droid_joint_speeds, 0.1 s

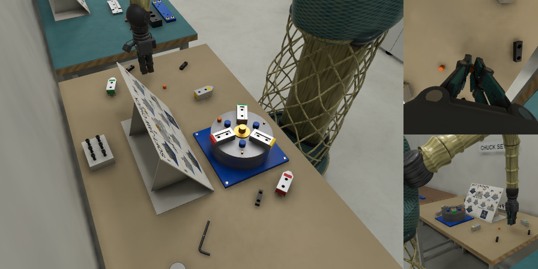R joints 124 26 1 103 140 23 35, 697 -407 68, 1 1 -100, -31 -95 -1, 9. Torso joints 804. Base. Camera 1217 495 832, -44 -47 -76, -74 68 1

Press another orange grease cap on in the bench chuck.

[0.17, -0.16, 0.29, 0.18, -0.13, 0.18, 0.63, 1.00, -0.012, 0.000, 0.000, 0.00]
